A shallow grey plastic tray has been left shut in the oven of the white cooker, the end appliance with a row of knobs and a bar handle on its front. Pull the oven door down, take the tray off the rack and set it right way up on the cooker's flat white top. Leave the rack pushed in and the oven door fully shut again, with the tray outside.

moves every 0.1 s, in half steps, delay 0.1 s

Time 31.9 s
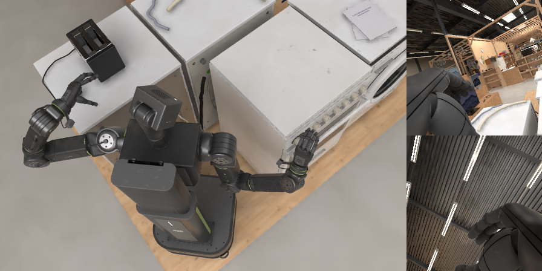C564 R564786379551475582479404484037t513515604i518564605m503564605r490565602l477566592e492865363 L379742409557568546484564425081t513510603i518411604m503410605r489410602l476412586e306793372

R503554500e520548482 L498558503e496520539
R502556501e517548483 L496562502e496524536
R503554500e519548484 L496560502e495522538
R501554498e519548484 L497560500e495520538
R501554498e520548482 L497558500e495518541
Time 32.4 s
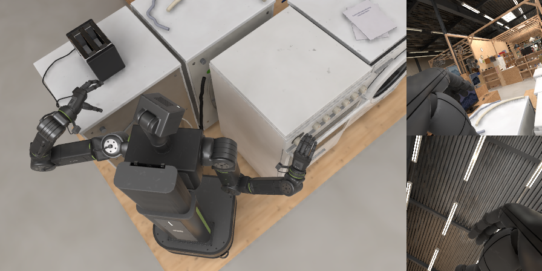C564 R564797379551475582479404484037t513515604i518564605m503564605r490565602l477566592e492876363 L379753410557568546484564425081t513510603i518411604m503410605r489410602l476412586e306804372

R503558500e517550483 L497560500e496522536
R503558500e517550483 L496560502e496522536
R503556500e520548482 L496560502e495522538
R501554498e520548482 L496558502e495520541
R500554500e520548482 L496560502e496522539
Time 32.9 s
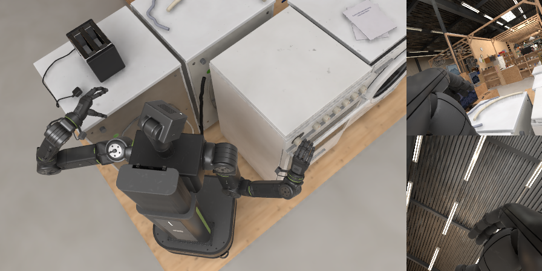C564 R564809379551475582479404484037t513515604i518564605m503564605r490565602l477566592e492888363 L379765410557568546484564425081t513510603i518411604m503410605r489410602l476412586e306815372

R502552501e521548481 L498558503e495518545
R503546500e524548477 L498552503e495510558
R503536500e525538476 L496540502e496498561
R501524498e524524477 L496528502e496488554
Re520508482 L497518500
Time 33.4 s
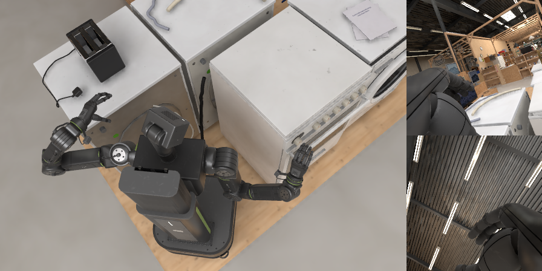C564 R564818379551475582479404484037t513515604i518564605m503564605r490565602l477566592e493899362 L379774410557568546484564425081t513510603i518411604m503410605r489410602l476412586e306824374

hold
R503506500
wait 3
R501508498 L496512502
R501514498e518504481 L496518502e497480542
R503524500e518514481 L496528502e497490542
